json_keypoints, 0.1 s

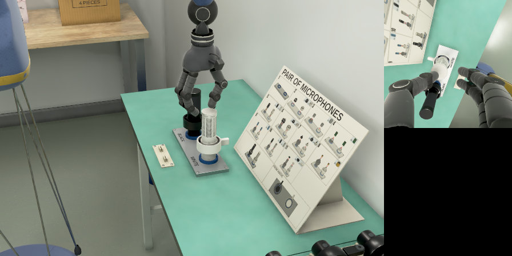R 601 -323 1001, 0 0 -100, -99 -16 0, 42, tips 0 -33 177, 15 32 178, -15 32 178. Base. Camera 138 -1417 1576, 32 82 -48, 93 -37 0
{"arm": {"points": [601.0, -323.6, 1120.9, 631.8, -318.2, 1001.0, 570.6, -328.1, 1000.8], "thumb": [0.0, -32.9, 176.6], "index": [15.2, 31.6, 178.4], "middle": [-15.2, 31.7, 178.2]}, "base": [0.0, 0.0, 0.000]}

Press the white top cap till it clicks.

{"arm": {"points": [591.3, -325.1, 1118.3, 621.8, -319.6, 998.2, 560.6, -329.5, 998.3], "thumb": [0.0, -32.2, 176.5], "index": [15.2, 31.4, 178.4], "middle": [-15.2, 31.2, 178.1]}}
